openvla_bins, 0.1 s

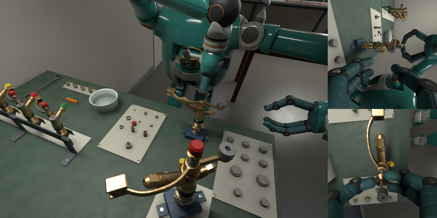R 128 -49 527, -1 72 70, 41 -63 66, 14, tips 0 -19 130, 12 11 129, -12 15 132. L 306 18 480, -86 -3 51, -26 -83 -49, 30, tips 0 24 145, 12 -23 146, -12 -23 146. Base. Camera 537, 2 -73 -69

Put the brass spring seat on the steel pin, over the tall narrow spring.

128 127 127 128 128 128 46 128 127 128 128 129 128 128 129 128 128 128 128 128 128 128 62 128 128 128 128 128 128 128 128 128 128 128 128
